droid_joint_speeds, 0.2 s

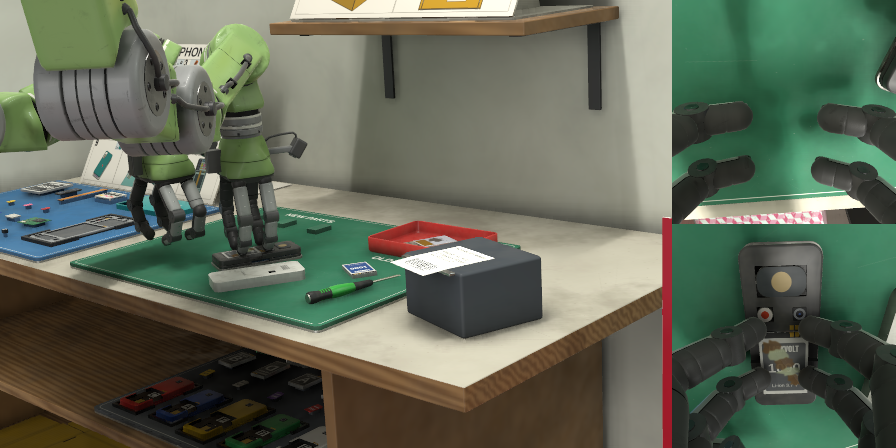R joints -34 20 41 40 136 126 -76, 518 103 858, 0 0 -100, -41 -91 0, 19, tips 18 -18 146, 18 17 146, -18 17 146, -18 -17 146. L joints 2 -29 83 50 133 129 -146, 462 212 857, 0 0 -100, -14 -99 0, 35, tips 18 26 131, 18 -25 130, -18 -25 130, -18 25 131. Torso joints 708. Base. Camera -464 -1050 1245, 69 69 -24, 69 -72 -7

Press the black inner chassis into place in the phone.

[0.00, 0.03, -0.09, 0.00, 0.06, -0.09, 0.05, 0.84, 0.000, 0.000, 0.000, 0.000, 0.000, 0.000, 0.000, 0.000, 0.000, 0.000, 0.000, 0.000, 0.00, 0.02, -0.01, -0.01, 0.00, 0.00, 0.00, 0.72, 0.000, 0.000, 0.000, 0.000, 0.000, 0.000, 0.000, 0.000, 0.000, 0.000, 0.000, 0.000, 0.000, 0.000, 0.000, 0.00]
